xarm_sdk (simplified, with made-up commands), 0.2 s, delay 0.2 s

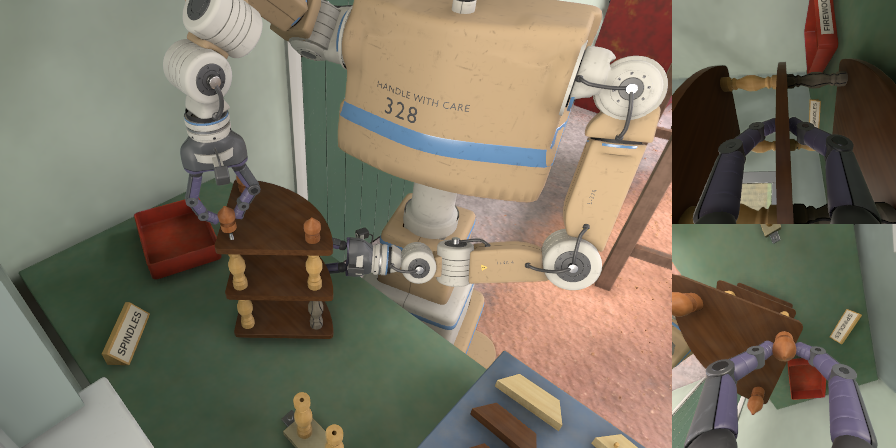R 429 -225 312, 0 0 -100, 71 -70 0, 21, tips 0 -19 145, 0 19 146. L 305 -179 137, 37 -93 1, 1 -1 -100, 6, tips 0 11 145, 0 -11 146. Base. Camera 869 202 802, -67 -35 -66, -46 89 0
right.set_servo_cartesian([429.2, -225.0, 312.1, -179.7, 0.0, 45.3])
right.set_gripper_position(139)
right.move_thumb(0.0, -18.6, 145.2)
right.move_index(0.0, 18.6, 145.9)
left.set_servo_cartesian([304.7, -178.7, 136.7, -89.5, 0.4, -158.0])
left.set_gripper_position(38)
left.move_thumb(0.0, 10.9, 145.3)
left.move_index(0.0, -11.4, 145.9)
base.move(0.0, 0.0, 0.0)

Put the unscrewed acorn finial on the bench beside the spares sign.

right.set_servo_cartesian([429.5, -257.5, 301.8, -179.6, 0.4, 22.2])
right.set_gripper_position(41)
right.move_thumb(0.0, 3.2, 135.0)
right.move_index(0.0, -13.8, 129.3)
left.set_servo_cartesian([304.7, -178.4, 137.2, -89.4, 0.4, -158.0])
left.set_gripper_position(0)
left.move_thumb(0.0, -10.9, 133.2)
left.move_index(0.0, 20.5, 126.8)
base.move(0.1, 0.0, 0.0)
